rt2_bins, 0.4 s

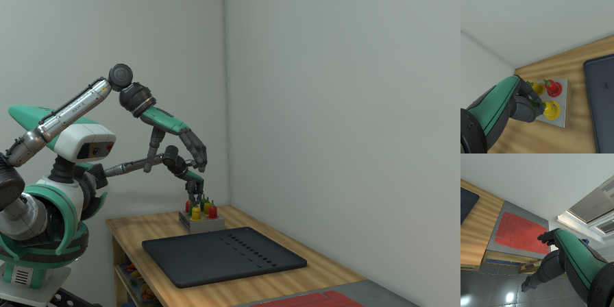R 458 -382 392, 0 0 -100, 100 0 0, 96, tips 15 -12 123, 21 106 124, 4 106 125, -13 107 122, -28 104 102. L 467 503 116, 3 4 -100, -64 -77 -5, 0, tips 16 -36 124, 16 -55 125, 6 -44 69, -10 -41 61, -22 -40 55. Base. Camera 551 -1578 579, 3 99 -13, 100 -3 -3

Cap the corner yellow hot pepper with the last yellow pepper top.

0 128 128 128 128 128 128 0 128 128 128 128 128 128 128 128 128 128 128 128 128 128 128 128 128 127 128 128 128 246 128 132 128 128 124 128 128 128 128 128 128 128 128 128 128 128 128 128
